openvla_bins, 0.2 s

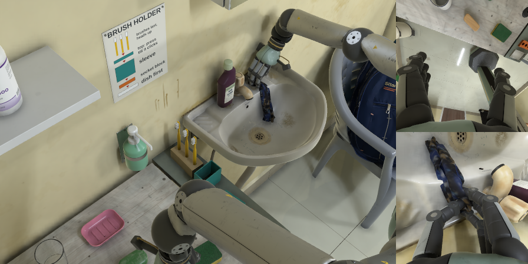R 215 -193 1699, -41 77 49, -61 17 -77, 0, tips 0 -2 143, 23 3 146, 0 14 150, -23 -4 145. L -44 322 943, -1 66 75, 53 -63 57, 126, tips 0 76 145, 23 -74 147, 0 -74 147, -23 -74 147. Base. Camera 1259, 1 -66 -75

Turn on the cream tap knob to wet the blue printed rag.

128 128 128 128 128 128 0 128 128 128 128 128 128 128 128 128 128 128 128 128 128 128 128 128 128 255 128 128 128 128 128 128 128 128 128 128 128 128 128 128 128
